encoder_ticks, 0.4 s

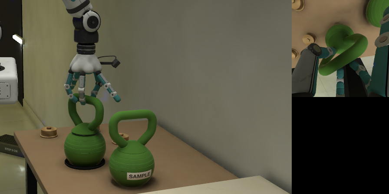R joints -22 10 138 0 33 168, 382 129 224, -1 0 -100, -83 -55 1, 46, tips 0 -31 147, 112 -36 130, 18 24 147, -19 25 147, -113 -37 129. Torso joints 788. Base. Camera 148 -1409 605, 27 94 -23, 96 -27 4
1801,2158,3617,2050,2423,3960,46,0,-31,147,112,-36,130,18,24,147,-19,25,147,-113,-37,129,788,0,0,2048

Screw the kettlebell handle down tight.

1799,2118,3608,2049,2471,3958,29,0,-21,147,113,-37,129,12,16,147,-12,17,147,-113,-37,129,788,0,0,2048
